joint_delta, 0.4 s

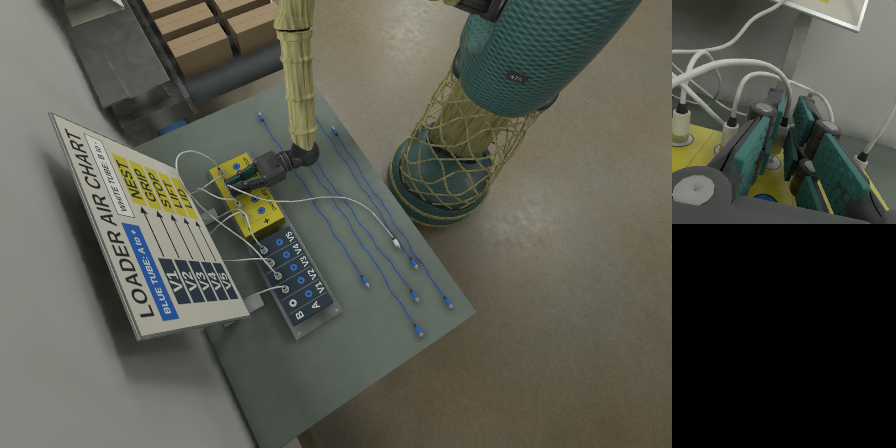R joints 122 43 9 105 -2 77 150, 846 -586 923, 85 -53 0, -53 -85 1, 12. Torso joints 609. Base. Camera 1116 -165 1809, -32 -12 -94, -45 89 4

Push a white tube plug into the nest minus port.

R479499507490496505507488 B500500500
